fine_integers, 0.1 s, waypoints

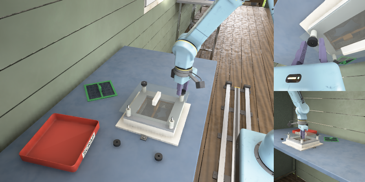R 433 -144 98, 0 0 -100, 38 93 0, 35. Base. Camera 337 546 585, 31 -75 -58, -92 -38 0
43339,-14406,9830,-5999,-30812,-42,3475,0,0,0

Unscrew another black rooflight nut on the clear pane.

44033,-14908,9805,-13738,-28133,-53,3563,-1,39,0
